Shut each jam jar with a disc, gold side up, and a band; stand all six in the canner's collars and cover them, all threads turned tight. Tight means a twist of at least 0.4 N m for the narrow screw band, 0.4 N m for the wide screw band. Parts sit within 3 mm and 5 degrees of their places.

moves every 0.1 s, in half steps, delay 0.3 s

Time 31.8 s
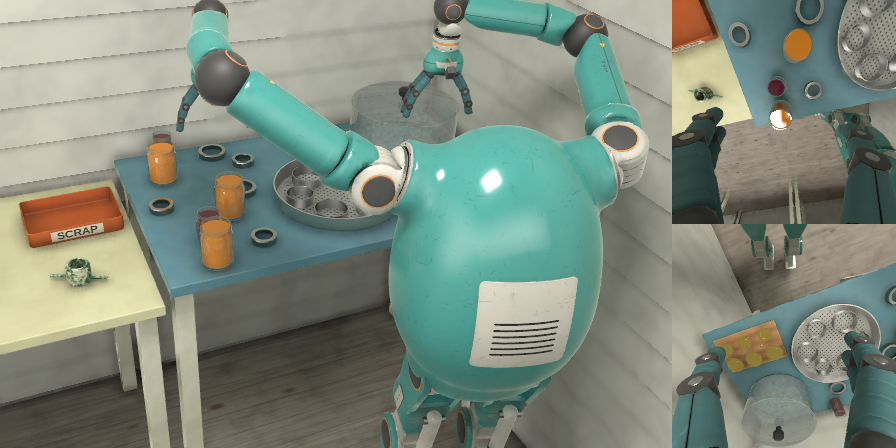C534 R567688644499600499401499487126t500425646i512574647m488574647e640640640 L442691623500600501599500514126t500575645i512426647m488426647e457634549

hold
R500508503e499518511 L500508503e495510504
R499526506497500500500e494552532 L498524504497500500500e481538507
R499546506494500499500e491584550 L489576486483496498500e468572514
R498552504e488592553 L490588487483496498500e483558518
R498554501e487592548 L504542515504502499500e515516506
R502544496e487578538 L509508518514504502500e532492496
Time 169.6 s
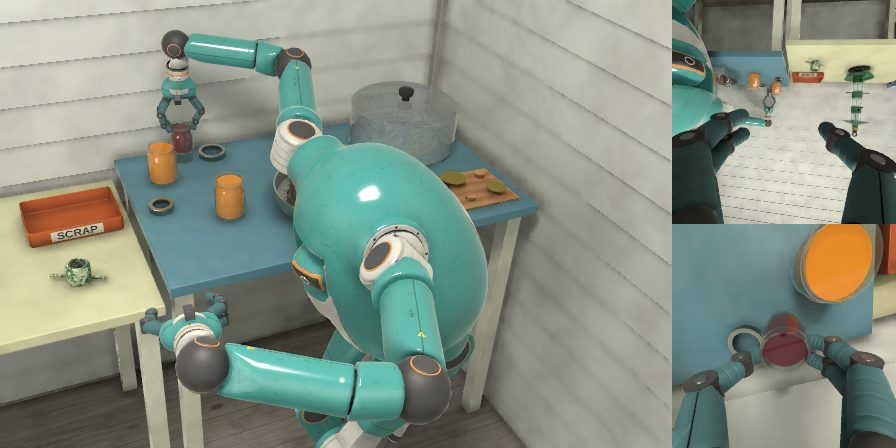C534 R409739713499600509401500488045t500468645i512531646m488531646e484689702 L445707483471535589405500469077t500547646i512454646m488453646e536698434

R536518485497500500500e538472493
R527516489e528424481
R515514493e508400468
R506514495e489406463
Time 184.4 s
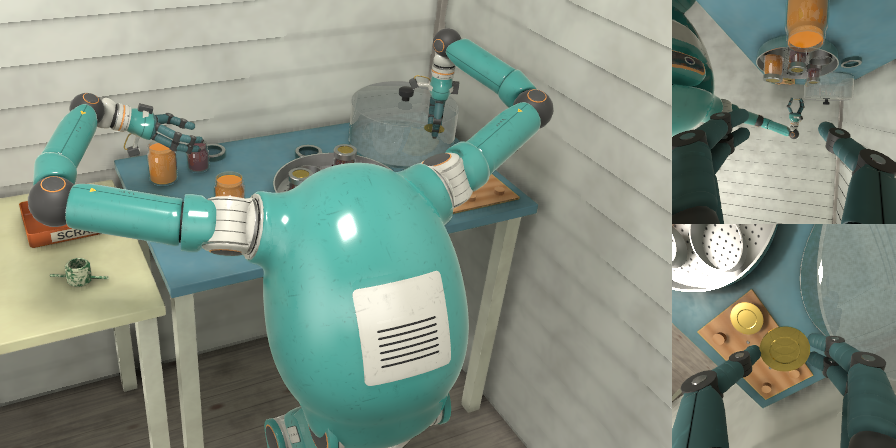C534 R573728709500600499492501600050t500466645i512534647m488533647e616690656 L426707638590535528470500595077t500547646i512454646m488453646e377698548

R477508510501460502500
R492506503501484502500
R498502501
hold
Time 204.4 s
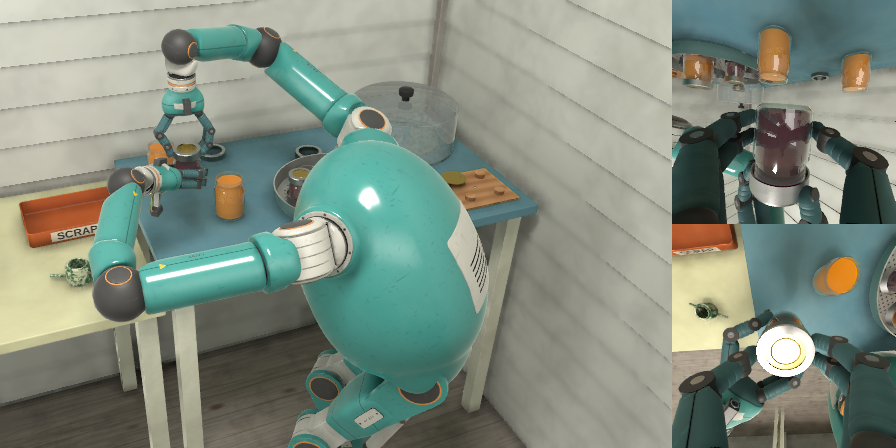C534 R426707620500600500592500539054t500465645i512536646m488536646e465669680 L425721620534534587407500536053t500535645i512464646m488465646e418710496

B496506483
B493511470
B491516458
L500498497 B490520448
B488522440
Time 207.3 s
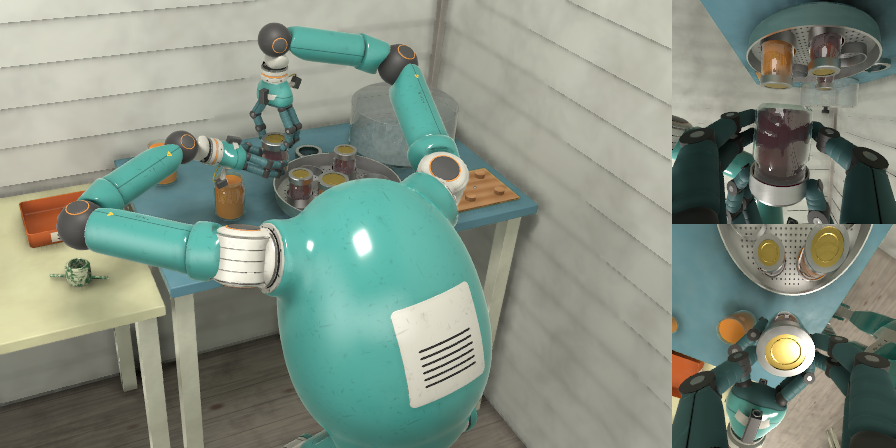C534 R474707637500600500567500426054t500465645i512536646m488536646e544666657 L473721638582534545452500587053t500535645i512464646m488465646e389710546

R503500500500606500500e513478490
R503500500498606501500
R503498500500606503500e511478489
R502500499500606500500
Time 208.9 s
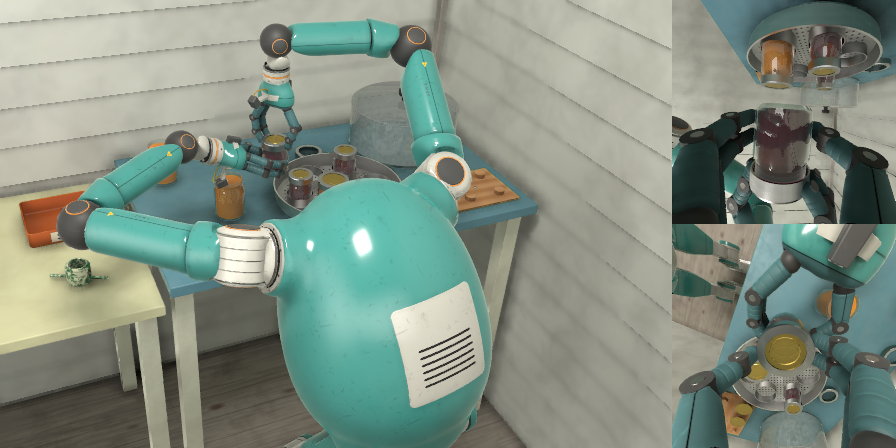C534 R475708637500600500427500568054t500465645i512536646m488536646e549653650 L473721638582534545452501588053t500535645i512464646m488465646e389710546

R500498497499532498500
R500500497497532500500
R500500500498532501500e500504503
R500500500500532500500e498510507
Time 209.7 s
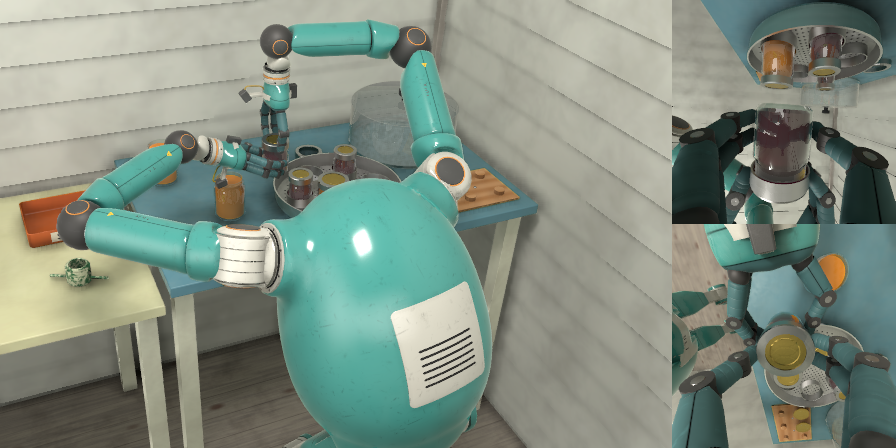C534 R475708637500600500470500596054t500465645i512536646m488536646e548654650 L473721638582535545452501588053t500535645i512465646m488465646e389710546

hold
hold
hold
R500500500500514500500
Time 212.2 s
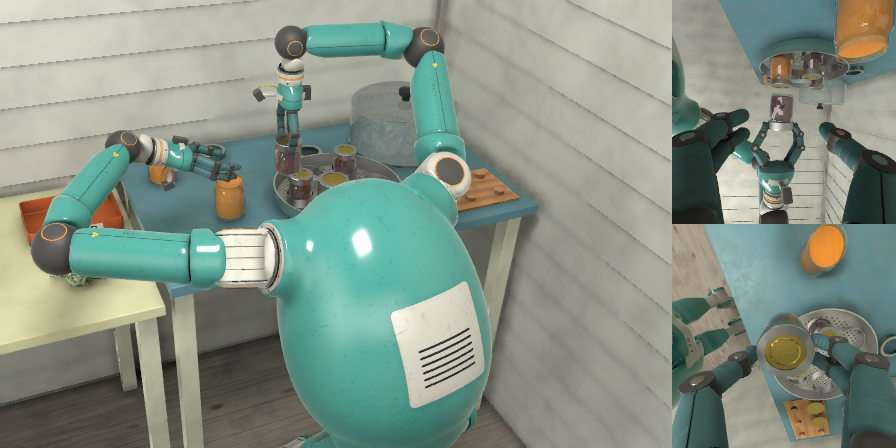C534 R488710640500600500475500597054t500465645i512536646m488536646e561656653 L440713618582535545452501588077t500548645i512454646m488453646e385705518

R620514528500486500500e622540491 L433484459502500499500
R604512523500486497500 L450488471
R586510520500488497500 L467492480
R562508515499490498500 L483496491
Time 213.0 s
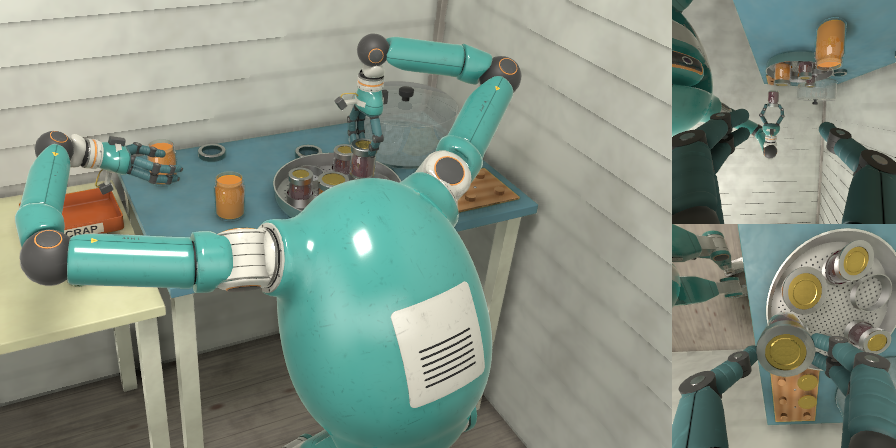C534 R529715648500600500457500590054t500465645i512536646m488536646e603670650 L417707604582534546451500587077t500548645i512454646m488453646e387699505

hold
L500500500
R500498500
R501502502
R505514509
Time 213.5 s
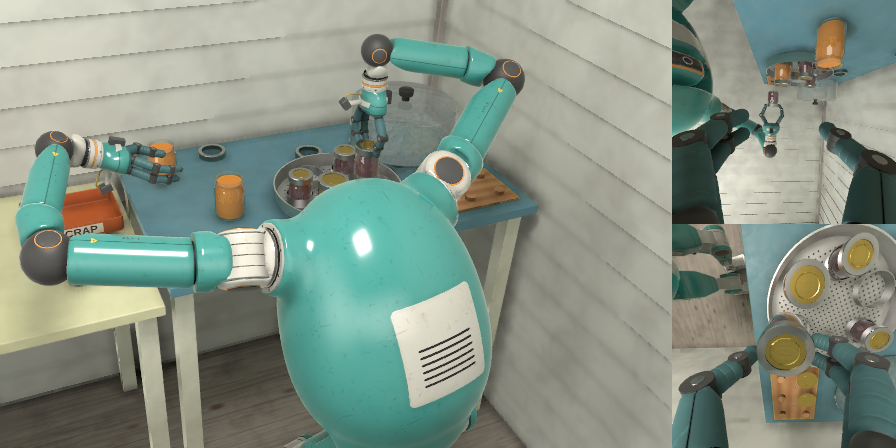C534 R530715649500600500457500590054t500465645i512536646m488536646e603671650 L417707604582534546452500587077t500548645i512454646m488453646e387699506

R507532519
R512552529501500502500
R515568536
R518584539
R516590533
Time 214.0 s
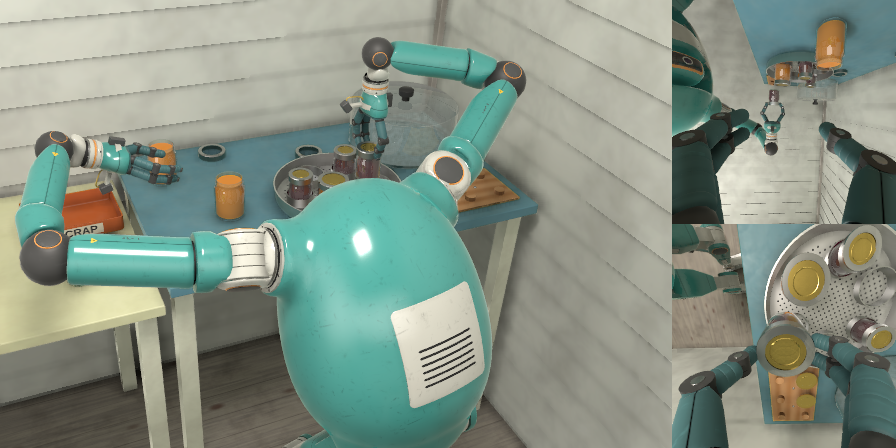C534 R531720652500600500457500590054t500465645i512536646m488536646e606674650 L417707604582534546452500587077t500548645i512454646m488453646e387699506

R509576518
R502556506501500502500
R498540501
R499526498
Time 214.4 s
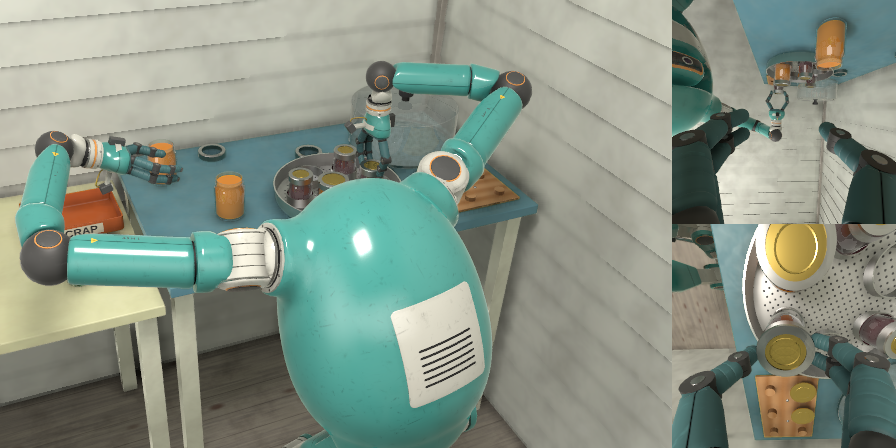C534 R535739659500600500457500590054t500465645i512536646m488536646e609679650 L417707604582534546452500587077t500548645i512454646m488453646e387699506

R499516498
R500510500
hold
Rt500535488i500469491m500471493
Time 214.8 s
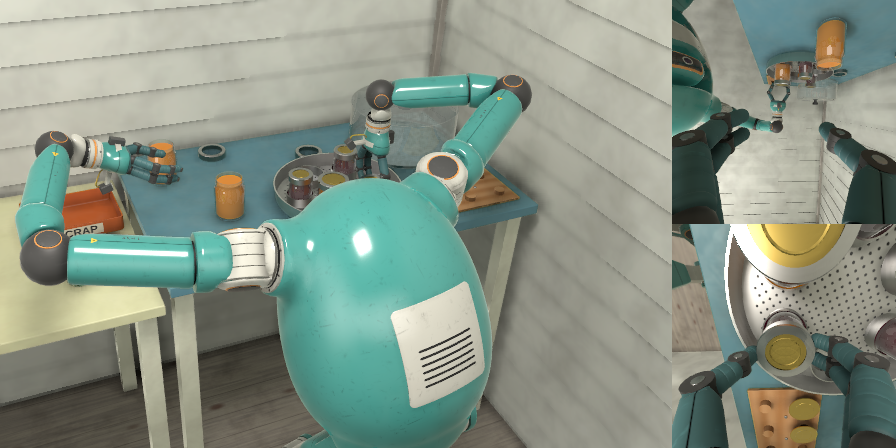C534 R535747659499600501457499590054t500465645i512536646m488536646e609680650 L417707604582534546452500587077t500548645i512454646m488453646e387699506

L500500500
hold
Rt500524494i500479495m500481496
Rt500506499i500495499m500495499
Rt500499500i500501500m500501500
R500500500t500498500i500502500m500502500
R502494499t500497500i500503500m500503500
R502480499t500494500i500505500m500505500
R505466504500502500500t500488500i500510500m500511500
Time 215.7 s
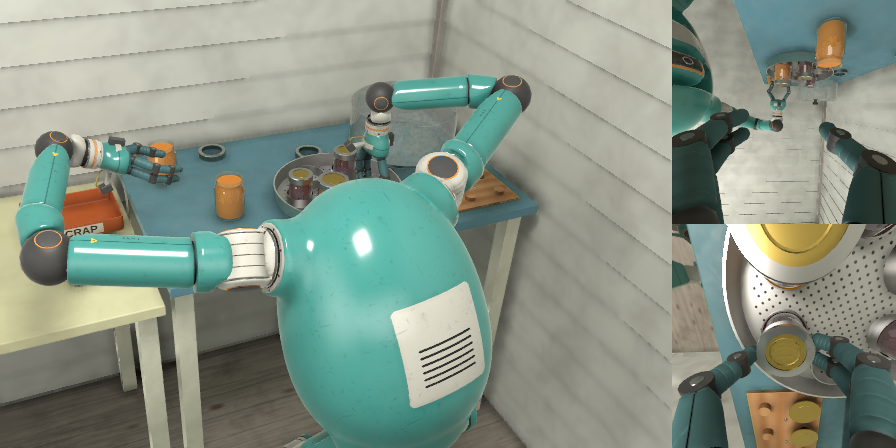C534 R535747659499600501457499590057t500463645i512538646m488538646e609680650 L417707604582534546452500587077t500548645i512454646m488453646e387699506

R519456515500510500500t500490500i500507500m500508500
R539464531500520500500
R564492547500532500500m500501500
R582520560497544500500
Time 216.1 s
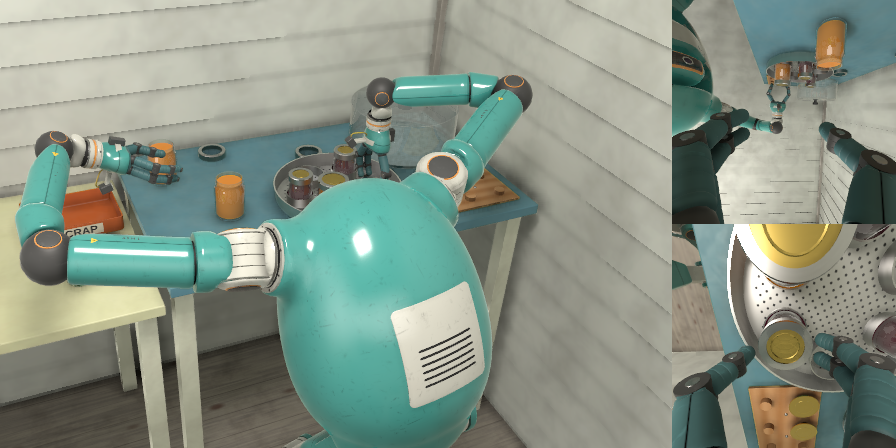C534 R536742660499600501458499591073t500455645i512545646m488545647e611680648 L417707604582534546452500587077t500548645i512454646m488453646e387699506

R587538567497548500500
R581542562500548500500
R568536551502548499500e526518478
R552528541502544499500
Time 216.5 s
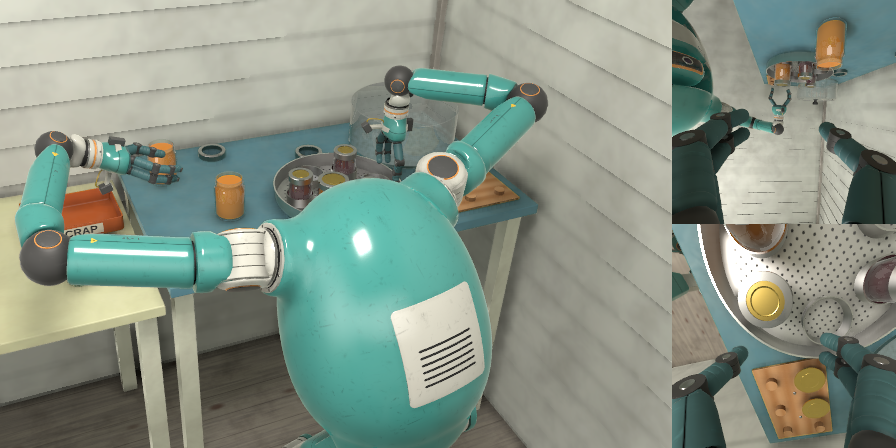C534 R551742671499600500485500599079t500451645i512547646m488548646e621684641 L417707604582534546452500587077t500548645i512454646m488453646e387699505

R538520529502532499500
R526514518499520498500
R512506509500510500500
hold
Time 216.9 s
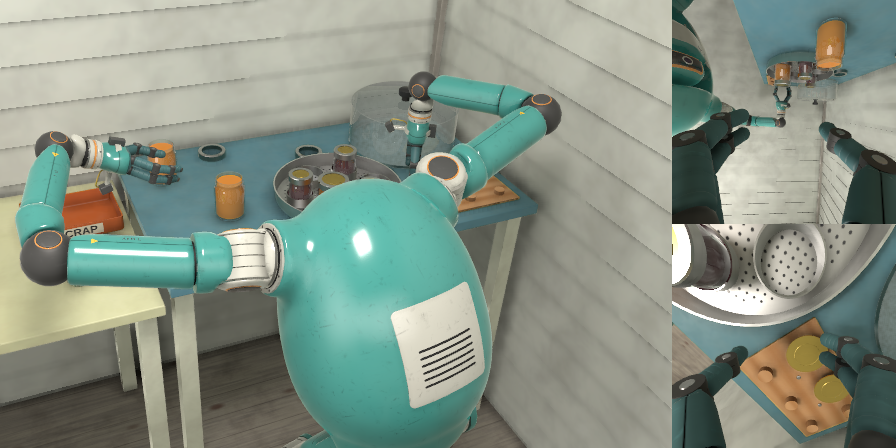C534 R565749681500600500518500598079t500451645i512547646m488548646e625686637 L417707604582534546451500587077t500548645i512454646m488453646e387699506

hold
hold
hold
R512508509
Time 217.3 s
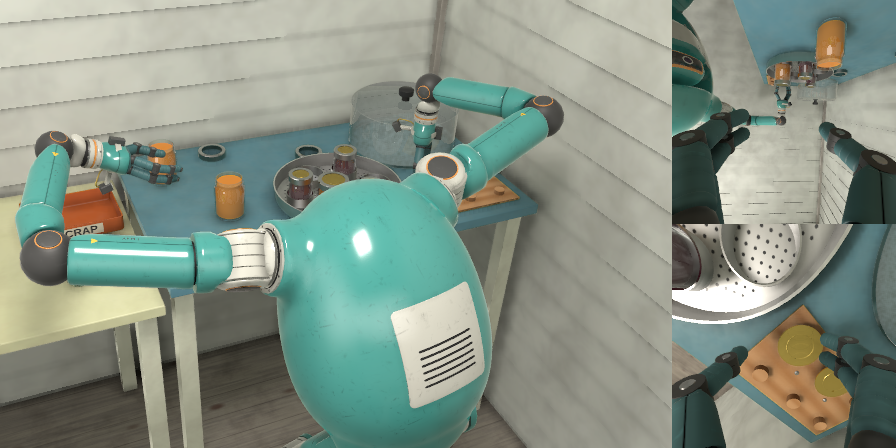C534 R567751683500600500525500597079t500451645i512547646m488548646e625686636 L417707604582534546452500587077t500548645i512454646m488453646e387699506

R523518517
R529532521
R526540518
R516536511
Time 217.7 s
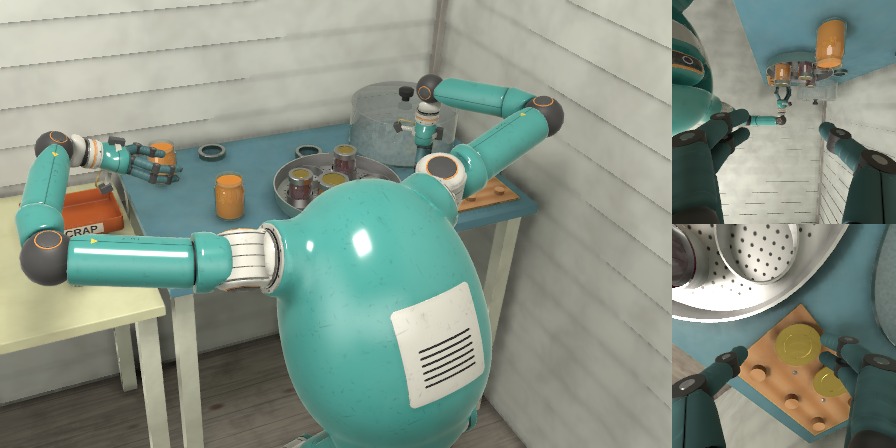C534 R570753685500600500525500597079t500451645i512547646m488548646e626686636 L417707604582534546452500587077t500548645i512454646m488453646e387699506

R504528502
R500520500
R500512500
R500506500
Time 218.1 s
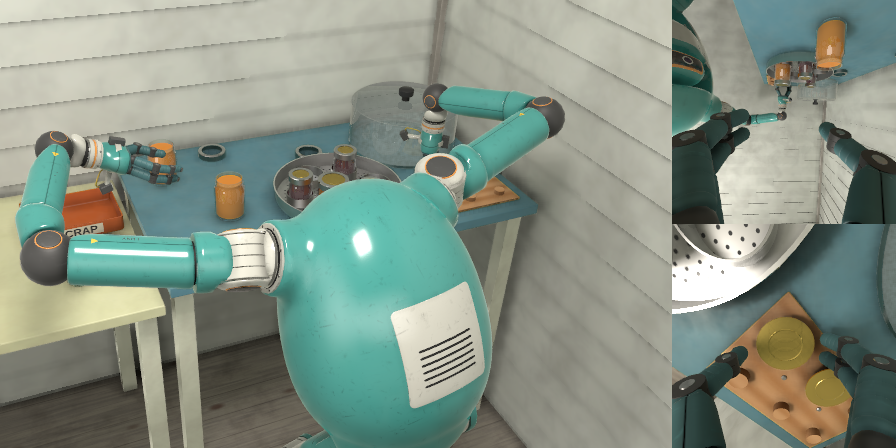C534 R574760687500600500525500597079t500451645i512547646m488548646e626687636 L417707604582534546452500587077t500548645i512454646m488453646e387699506

hold
hold
hold
Rt500506500i500494500m500495500
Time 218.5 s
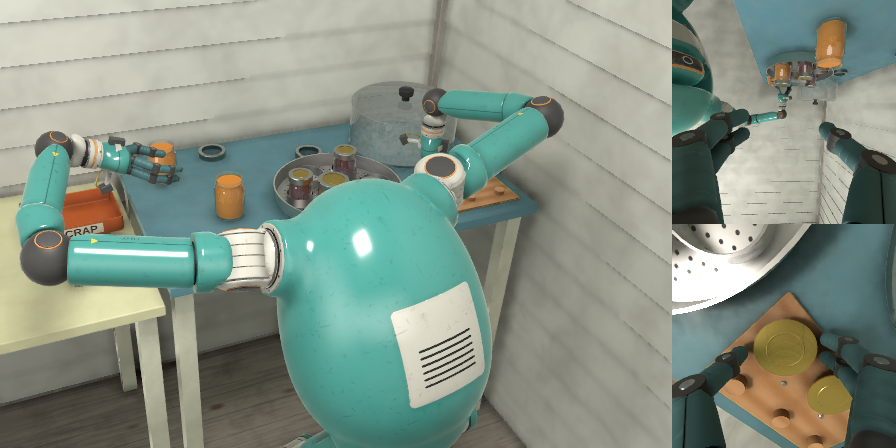C534 R574762687500600500525500597079t500451645i512547646m488548646e626687636 L417707604582534546452500587077t500548645i512454646m488453646e387699506

hold
Rm500495500
Rt500505500i500496500m500495500
Rt500502500i500498500m500498500
Rt500503500i500498500m500497500
Rt500501500m500499500
hold
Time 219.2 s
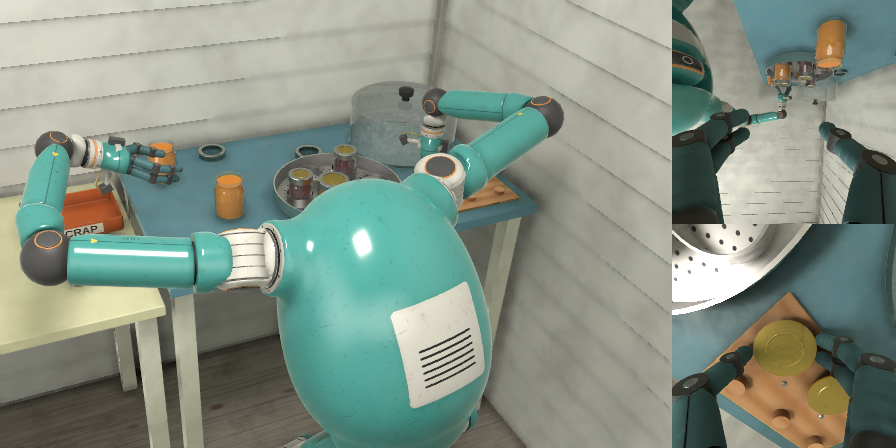C534 R574762687500600500525500597066t500458645i512541646m488541646e626687636 L417707604582534546452500587077t500548645i512454646m488453646e387699506

Rt500502500i500498500m500499500
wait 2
R498480501500494500500m500498500
R494460499500486500500
R474446492500464500500
R449438484500442500500
R419438477502430499500
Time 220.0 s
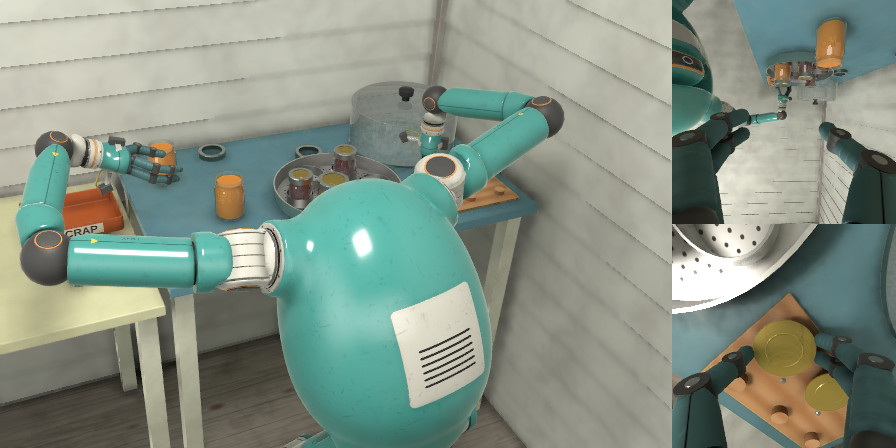C534 R573758687500600500520500598065t500458645i512541646m488541647e626686636 L417707604582534546452500587077t500548645i512454646m488453646e387699506

R397446471500426497500
R383456467499424498500
R379464465500424500500e425466553
R379470465500426500500
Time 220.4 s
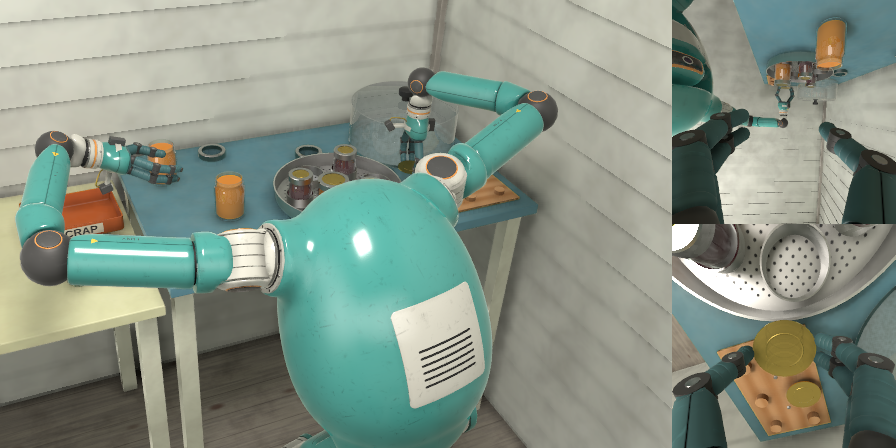C534 R556745683500600501470499595065t500458645i512540646m488541647e619684642 L417707604582534546452500587077t500548645i512454646m488453646e387699506

R376470464500426500500
R376474464498426501500
R377472466498426501500e394470534
R377472466500426500500e388470526
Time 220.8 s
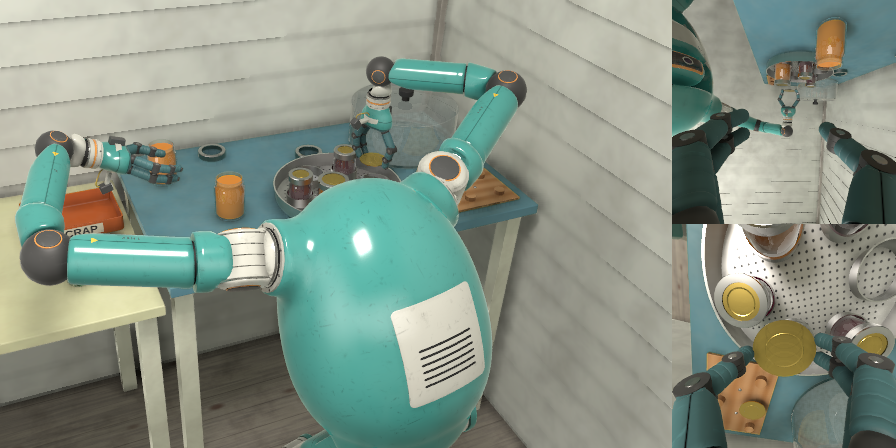C534 R529737675500600501423500564065t500458645i512540646m488540647e600676654 L417707604582534546452500587077t500548645i512454646m488453646e387699506

R376472464500424500500e383478519
R376476464500424500500e383486512
R380478466501426502500e387492504
R396484470501426502500e399496497
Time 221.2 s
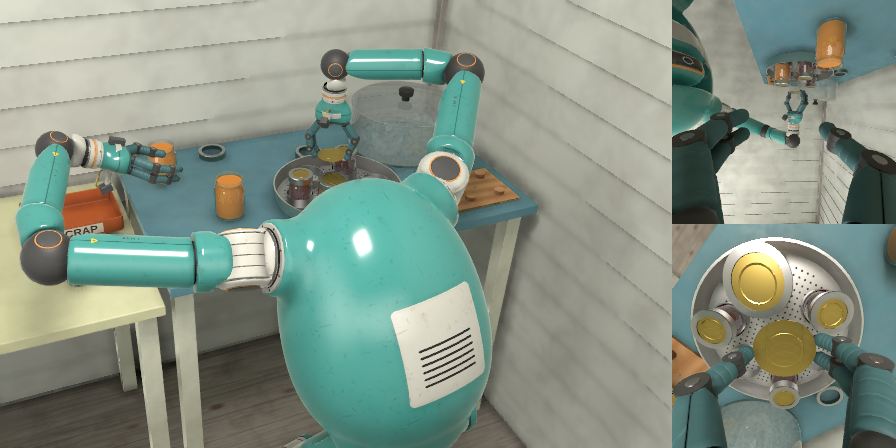C534 R502731668501600500401501511065t500458645i512540646m488540647e576671661 L417707604582534546452500587077t500548645i512454646m488453646e387699506

R415492475500428500500
R439500484500444500500
R463508491501464502500
R484506495501482502500
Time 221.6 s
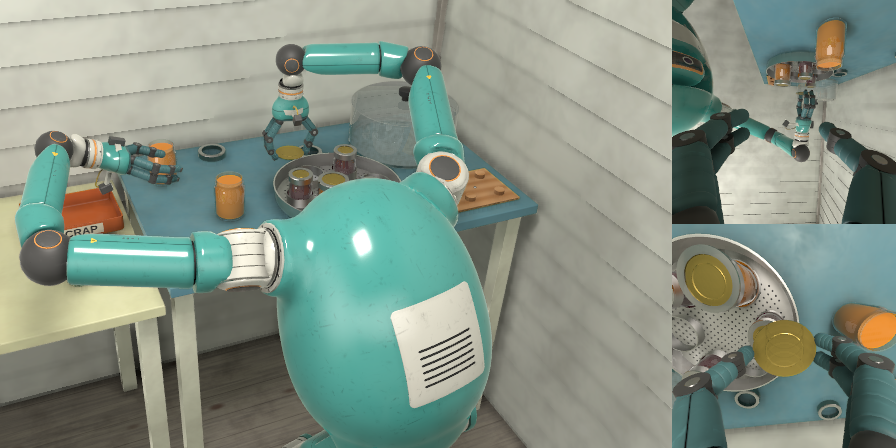C534 R478728661500600500410500456065t500458645i512540646m488540647e553670661 L417707604582534546452500587077t500548645i512454646m488453646e387699506

R496502498
hold
hold
B503499505
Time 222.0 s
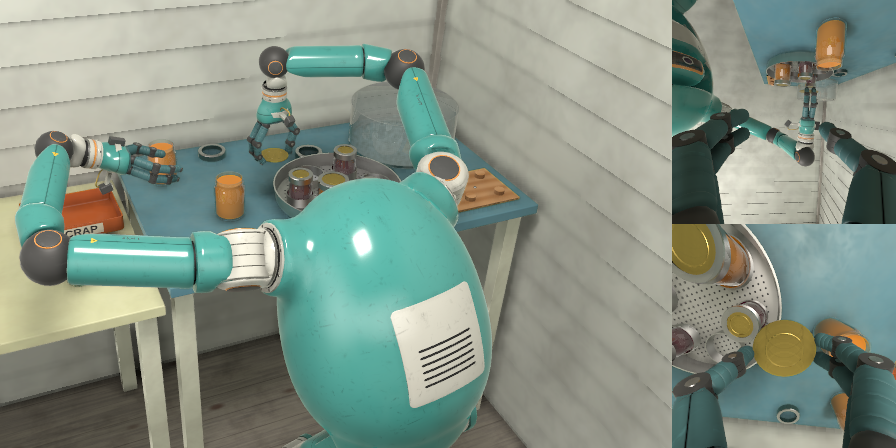C534 R473729660500600500419500441065t500458645i512540646m488540647e548671660 L417707604582534546452500587077t500548645i512454646m488453646e387699506

B512497519
B522495537
B529494548
B529494547
B523495537
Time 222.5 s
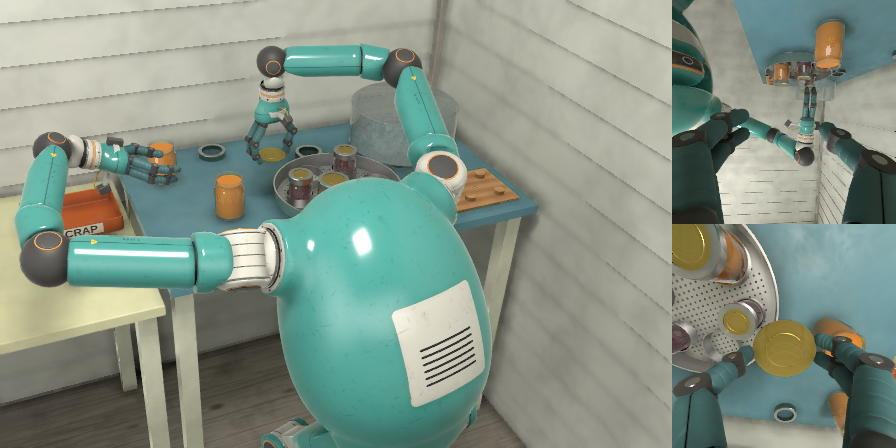C534 R468728660500600501421500439065t500458645i512540646m488540647e539671666 L414707602580534549448500585077t500548645i512454646m488453646e387699502

B511497519
hold
hold
hold
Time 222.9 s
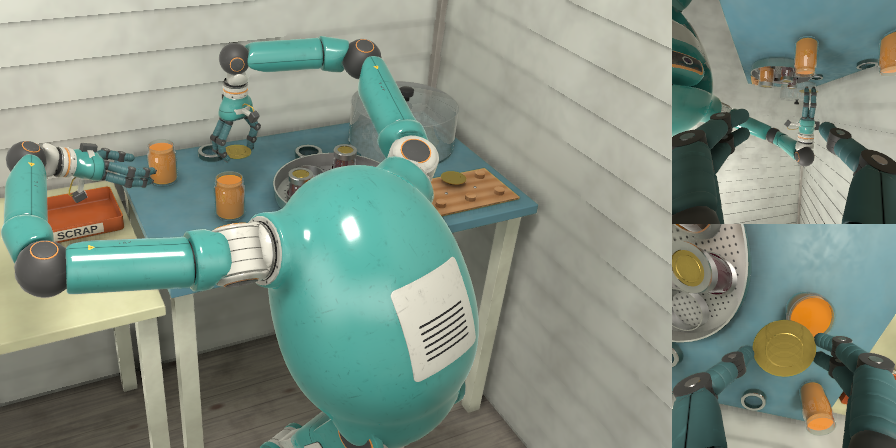C534 R447729663500600500429500429065t500458645i512540646m488540647e520671676 L401707599574534559438500578077t500548645i512454646m488453646e388699496

hold
hold
hold
hold
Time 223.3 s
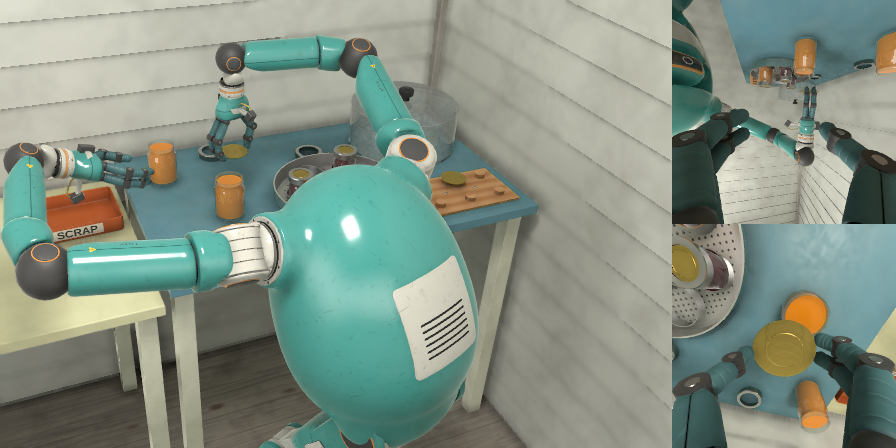C534 R448729662500600500429500429065t500458645i512540646m488540647e521671675 L402707598574534559438500578077t500548645i512454646m488453646e388699496

R497506487
R495512474
R494522459
R493530452
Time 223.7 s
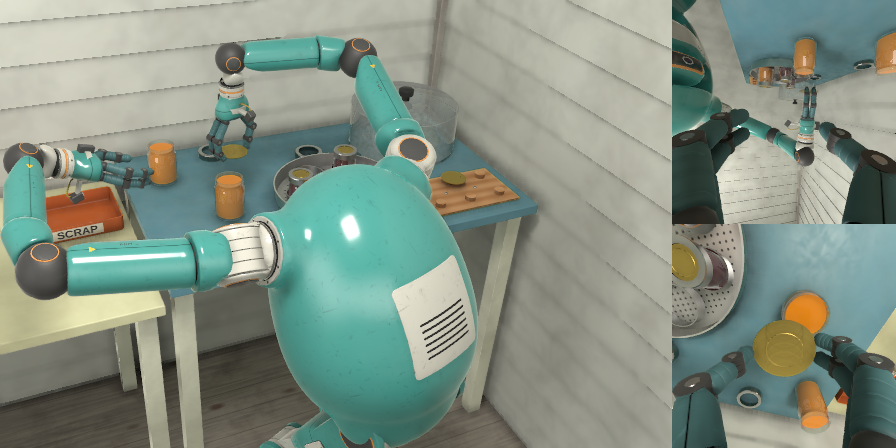C534 R448729662500600500429500429065t500458645i512540646m488540647e521671675 L402707598574534559438500578077t500548645i512454646m488453646e388699496

R494536466
R497538482
R501534494
R500524500
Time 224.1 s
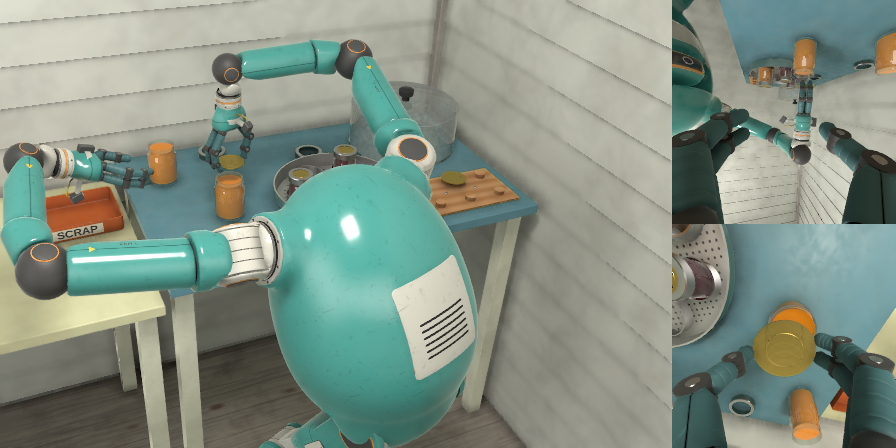C534 R446734653500600501430500429065t500458645i512540646m488540647e517673675 L402707598574534559438500578077t500548645i512454646m488453646e388699496

R500514500
R500510500
R500506500
hold
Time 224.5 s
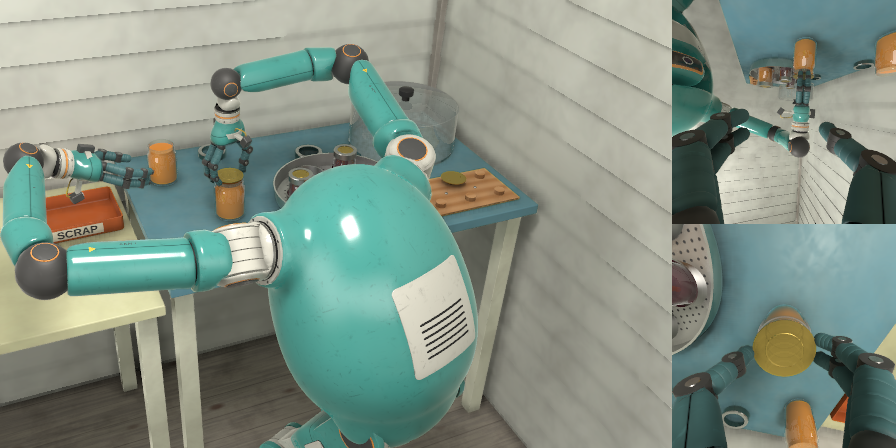C534 R446741652500600500429500429065t500458645i512540646m488540647e516676675 L402707598574534559438500578077t500548645i512454646m488453646e388699496

hold
Rt500501500i500499500m500499500
R500500500t500499500i500499500m500499500
R500498500t500498500i500502500m500502500
R500494500t500497500i500503500m500503500e499490496
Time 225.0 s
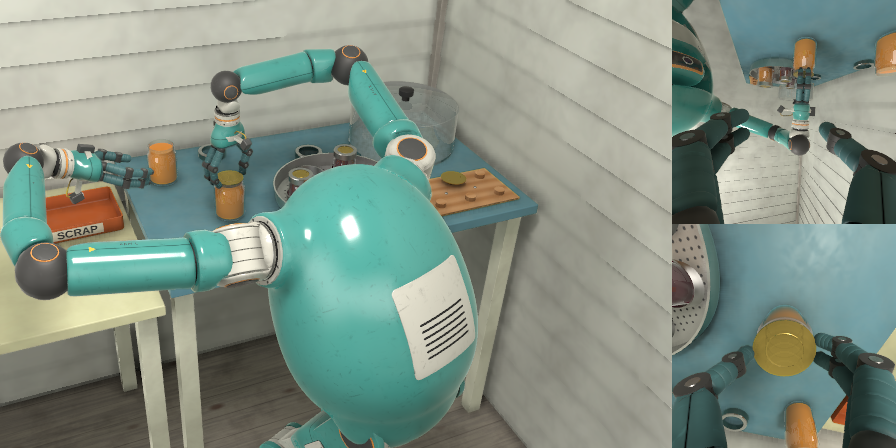C534 R446742652500600500429500429065t500458645i512541646m488541647e516676675 L402707598574534559438500578077t500548645i512454646m488453646e388699496

R500480500t500496500i500505500m500505500
R504466505t500492500i500508500m500508500
R514458525500504500500t500491500i500509500m500509500
R528460549500508500500i500507500m500507500
R544482577499512498500
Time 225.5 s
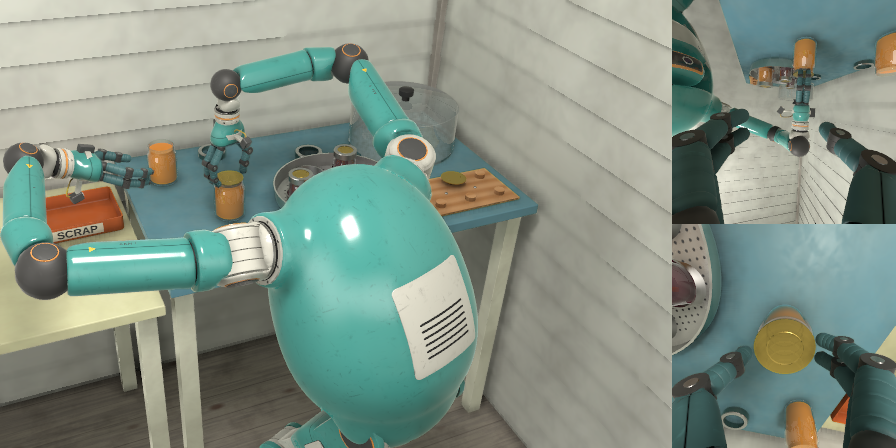C534 R446739652500600500429500429072t500455645i512544646m488544647e517674675 L402707598574534559438500578077t500548645i512454646m488453646e388699496

R557506597499514498500e571508526
R564524605500514500500e575514525
R564528605500514500500e573520522
R562530606500516500500e565522518
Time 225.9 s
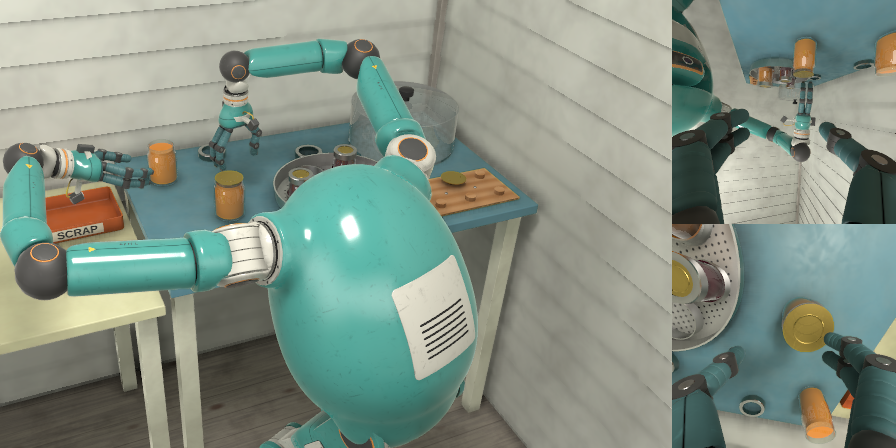C534 R453733665500600500425500434088t500447645i512552646m488552647e529674679 L402707598574534559438500578077t500548645i512454646m488453646e388699496

R562530606500516500500e558520513
R562532606500514500500e551522511
R562532606502512499500e545524509
R560530603e535520506
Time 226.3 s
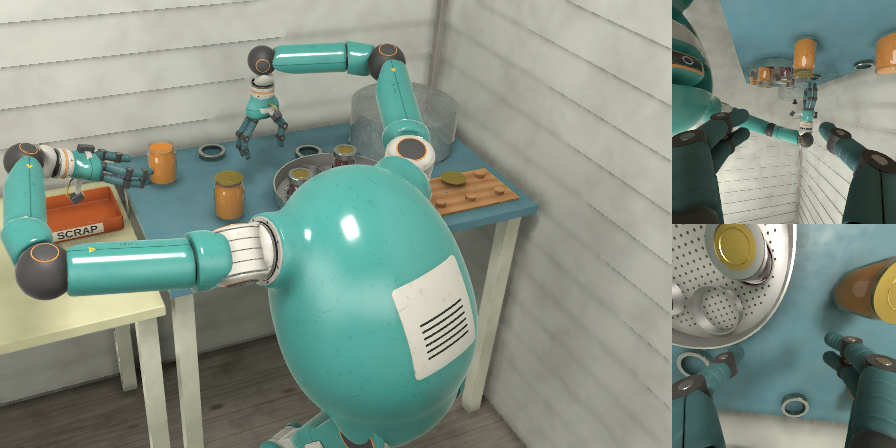C534 R468739689500600500418500443088t500447645i512552646m488552647e544678683 L402707598574534559438500578077t500548645i512454646m488453646e388699496

R559534599500504500500e526520505
R549532586
R540530568
R527526545
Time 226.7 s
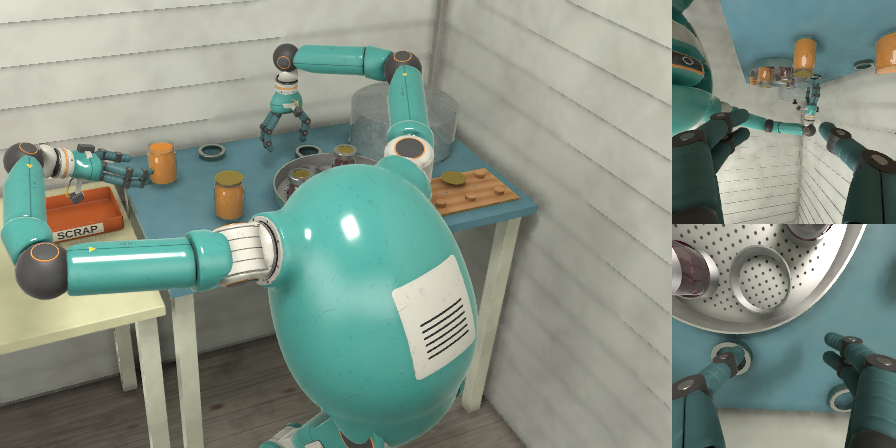C534 R482746711500600499414500449088t500447645i512552646m488552647e552683685 L402707598574534559438500578077t500548645i512454646m488453646e388699496

R515524526
R504514512
hold
hold
